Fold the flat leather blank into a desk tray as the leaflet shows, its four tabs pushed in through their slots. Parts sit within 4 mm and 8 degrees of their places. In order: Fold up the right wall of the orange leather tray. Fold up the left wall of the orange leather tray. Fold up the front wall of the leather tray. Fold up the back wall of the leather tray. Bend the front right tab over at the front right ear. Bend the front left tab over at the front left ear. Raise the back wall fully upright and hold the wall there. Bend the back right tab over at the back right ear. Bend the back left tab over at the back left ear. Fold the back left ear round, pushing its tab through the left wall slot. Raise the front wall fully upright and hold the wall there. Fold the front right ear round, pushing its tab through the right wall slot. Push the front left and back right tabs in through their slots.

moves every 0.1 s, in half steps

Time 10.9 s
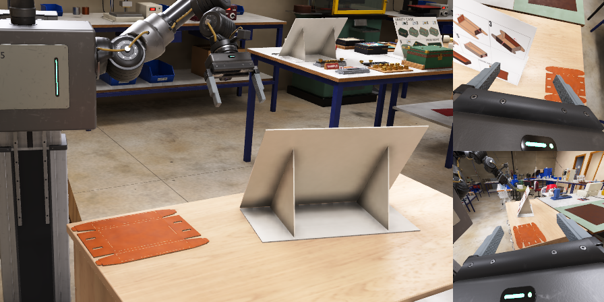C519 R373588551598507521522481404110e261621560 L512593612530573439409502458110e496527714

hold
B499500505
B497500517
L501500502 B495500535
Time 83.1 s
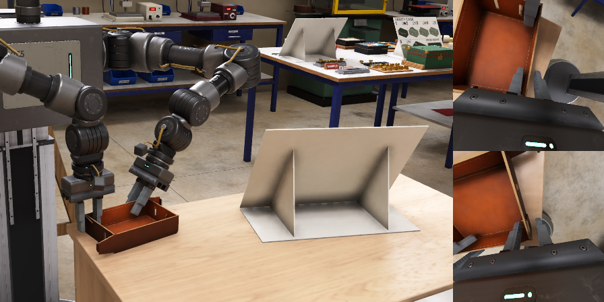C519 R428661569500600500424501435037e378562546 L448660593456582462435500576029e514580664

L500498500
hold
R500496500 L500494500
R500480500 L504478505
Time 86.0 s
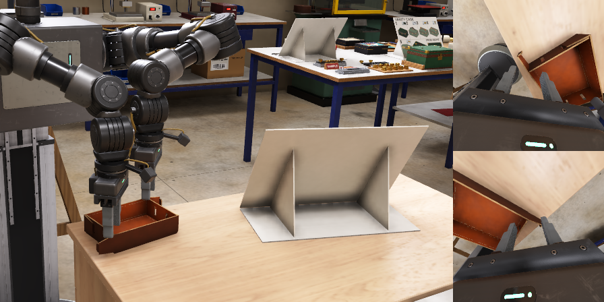C519 R444653549500600500491500400051e387555555 L458653601500600500492500400050e497557640

R504552500e506552489 L498552501501496502500
R504550500502500499495e504546489 L502550499500500500495
R498534501502514499500e497530488 L504532498500514500500
R490512502499528498492e492514488 L506512499500530500492
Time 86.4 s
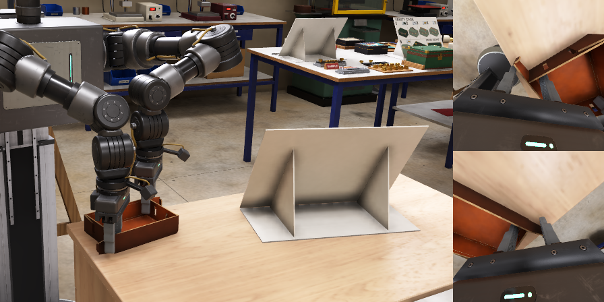C519 R445661549500600501489501401046e388563554 L458661600500600501489501401048e497564637

R487500506497542499493 L509500496500542500500
R488498508500548500492 L511498495500548500492
R491500509501550502492 L509500491500548500500e497488499
R491502509501546502492 L509500491498546501492e498488501
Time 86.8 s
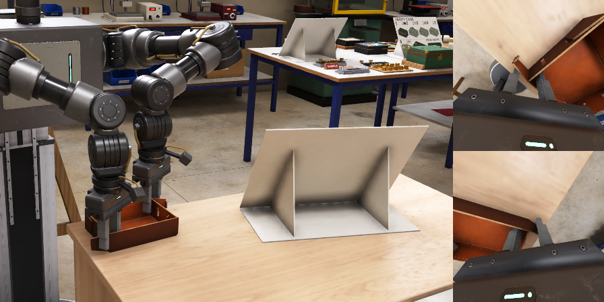C519 R442661550500600500456500410027e386565551 L460661599500600501457501410029e497563638

R493502510500544500500 L507500490498544501500
R495502509500540500492 L505500491500540500492
R499502507502536499500 L501500493500536500500
R500502504500532500492 L499500494500532500492
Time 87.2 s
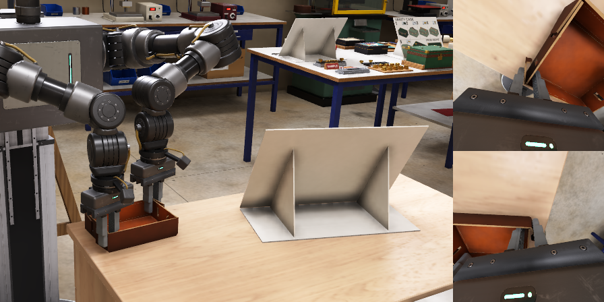C519 R441661552500600500434501425014e385566550 L461661598500600500434500424015e497562637

R503500505500528500500 L497500495500528500500
R503500507500524500495 L497500495500524500494
hold
R504500509502504499497 L497500493500506500497
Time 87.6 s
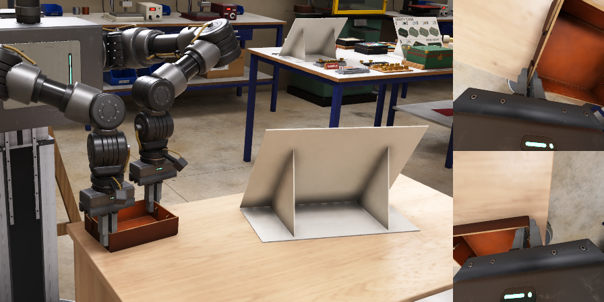C519 R441661552500600500424500435007e384567549 L461661598500600501425501434008e496561637

hold
R504500509502498499497 L497500493500498500497
hold
hold
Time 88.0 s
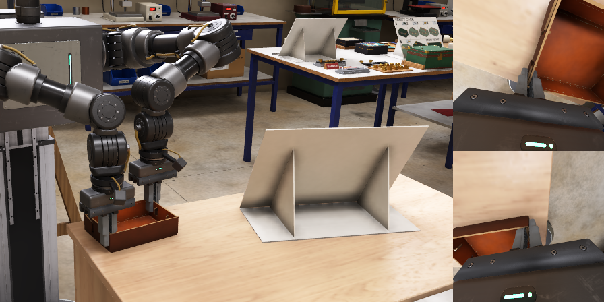C519 R441661551500600500423500436006e384568549 L461661598500600501424501435006e496561637

R502500510500494500534 L498500492500498500534
hold
L499500494500496500500
hold
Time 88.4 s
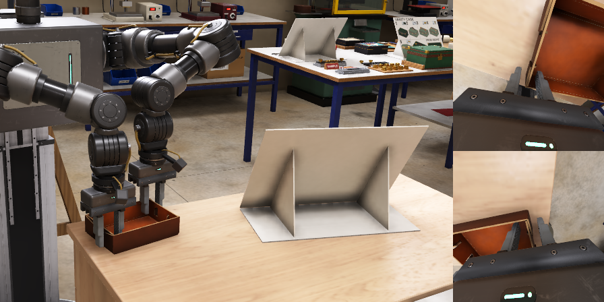C519 R442661553500600500424500435036e385568550 L461661597500600500424500435030e496561636

hold
hold
R500496500 L498496501
R500482500 L500482500
R498462501499500498510 L500464500499500498510
